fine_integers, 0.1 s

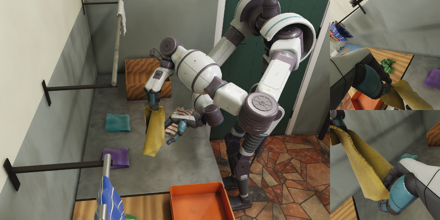R 573 345 981, 68 51 -53, 60 -80 0, 36, tips 21 30 153, 30 86 154, 6 86 155. L 621 347 1182, 2 4 -100, -56 -83 -5, 0, tips 21 -44 154, 34 -62 155, 6 -64 154. Base. Camera 666 1351 1913, -7 -79 -60, -100 10 -1
57323,34493,98116,-23771,-7995,-13226,3584,2133,2981,15319,2986,8611,15424,579,8600,15458,62122,34715,118167,-29565,9054,-129,0,2133,-4359,15385,3354,-6234,15500,613,-6362,15389,0,0,0

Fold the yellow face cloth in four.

57679,34819,97956,-23781,-7996,-13202,3551,2156,3005,15329,2987,8598,15423,579,8595,15462,62114,34695,118153,-29574,9051,-121,0,2379,-7131,14355,2893,-4451,14720,660,-5633,15012,12,-2,-2
